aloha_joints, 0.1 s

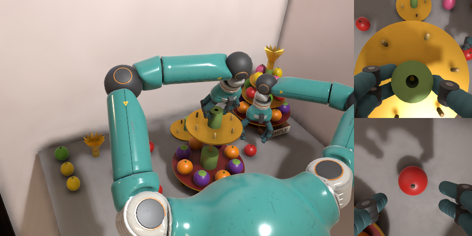R joints 112 80 -85 104 -81 81 -25, 513 -277 91, 0 0 -100, -29 -96 0, 59, tips 0 -39 146, 12 37 147, -12 38 146. L joints 144 35 -75 99 -82 94 4, 443 -77 291, 38 -1 -92, -4 -100 0, 33, tips 0 25 144, 12 -25 146, -12 -24 146. Torso joints 386. Base. Camera -392 331 967, 75 -25 -61, -27 -96 6
[2.512, 0.611, -1.301, 1.721, -1.432, 1.642, 0.062, 0.26, 0.000, 0.025, 0.144, 0.012, -0.025, 0.146, -0.012, -0.024, 0.146, 1.950, 1.396, -1.476, 1.812, -1.406, 1.416, -0.439, 0.47, 0.000, -0.039, 0.146, 0.012, 0.037, 0.147, -0.012, 0.038, 0.146, 0.386, 0.000, 0.000, 0.000]

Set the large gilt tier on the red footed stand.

[2.464, 0.605, -1.330, 1.779, -1.483, 1.601, 0.111, 0.14, 0.000, 0.001, 0.135, 0.012, -0.005, 0.139, -0.012, -0.005, 0.140, 1.950, 1.396, -1.476, 1.812, -1.407, 1.416, -0.438, 0.47, 0.000, -0.038, 0.146, 0.012, 0.038, 0.147, -0.012, 0.038, 0.146, 0.386, 0.000, 0.000, 0.000]
